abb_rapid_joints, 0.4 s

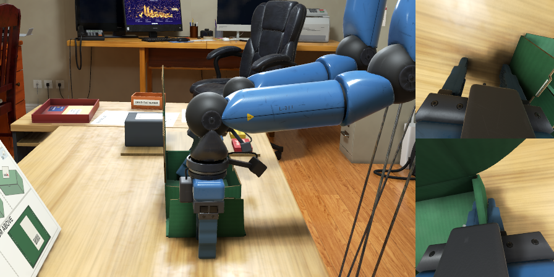R joints -18 -1 83 -13 -50 23, 526 -107 26, 56 1 -83, 2 -100 0, 14. L joints 4 10 74 0 -84 -2, 492 240 13, 0 -1 -100, 2 -100 1, 59. Torso joints 791. Base. Camera 542 1072 421, -6 -96 -26, -100 5 2
T_ROB_R: MoveAbsJ [-18.3,-1.1,83.0,-12.7,-49.7,22.8], vmax, fine, tool0;
T_ROB_R: g_MoveTo 13.7;
T_ROB_L: MoveAbsJ [3.5,10.3,73.9,0.3,-84.1,-2.3], vmax, fine, tool0;
T_ROB_L: g_MoveTo 59.2;
Set_torso [790.7];
Set_base [0.0,0.0,0.0];

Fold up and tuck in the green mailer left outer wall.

T_ROB_R: MoveAbsJ [-18.3,-1.2,81.1,-13.4,-47.1,23.7], vmax, fine, tool0;
T_ROB_R: g_MoveTo 11.2;
T_ROB_L: MoveAbsJ [2.7,10.6,73.7,0.2,-84.2,-1.5], vmax, fine, tool0;
T_ROB_L: g_MoveTo 59.5;
Set_torso [789.9];
Set_base [0.0,-0.1,0.0];
